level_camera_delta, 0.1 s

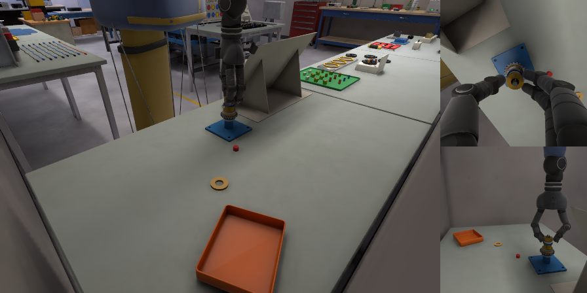R 32 299 750, 0 100 0, 28 0 -96, 33, tips 0 -28 177, 15 27 178, -15 28 178. Base. Camera 425, 0 55 83, 100 0 0

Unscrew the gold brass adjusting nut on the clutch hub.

R500500500500549500502t500498500i500501500m500501500 B500500500
